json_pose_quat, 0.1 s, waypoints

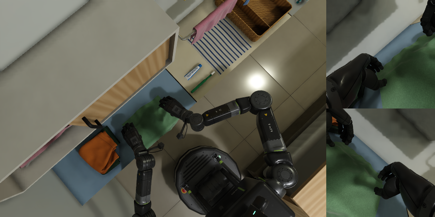R 609 -82 25, 41 9 -91, 88 19 42, 30, tips 15 24 124, 21 69 125, 4 69 125, -13 70 122, -28 71 109. L 636 122 25, 42 -8 -91, -89 18 -42, 30, tips 14 -24 125, 21 -70 125, 4 -69 125, -13 -71 121, -27 -72 109. Base. Camera 507 26 1179, 9 -8 -99, -67 -74 0
{"right": {"position": [0.609, -0.082, 0.025], "rotation": [0.135, 0.612, 0.761, 0.169], "gripper": 0.030, "thumb": [0.015, 0.024, 0.124], "index": [0.021, 0.069, 0.125], "middle": [0.004, 0.069, 0.125], "ring": [-0.013, 0.070, 0.122], "little": [-0.028, 0.071, 0.109]}, "left": {"position": [0.636, 0.122, 0.025], "rotation": [0.138, -0.619, 0.755, -0.168], "gripper": 0.030, "thumb": [0.014, -0.024, 0.125], "index": [0.021, -0.070, 0.125], "middle": [0.004, -0.069, 0.125], "ring": [-0.013, -0.071, 0.121], "little": [-0.027, -0.072, 0.109]}, "base": [0.000, 0.000, 0.000]}

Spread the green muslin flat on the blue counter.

{"right": {"position": [0.628, -0.082, 0.021], "rotation": [0.136, 0.612, 0.761, 0.169], "gripper": 0.032, "thumb": [0.015, 0.021, 0.124], "index": [0.021, 0.068, 0.125], "little": [-0.027, 0.071, 0.109]}, "left": {"position": [0.656, 0.122, 0.020], "rotation": [0.140, -0.619, 0.754, -0.168], "gripper": 0.033, "thumb": [0.014, -0.021, 0.125], "middle": [0.004, -0.070, 0.126]}}
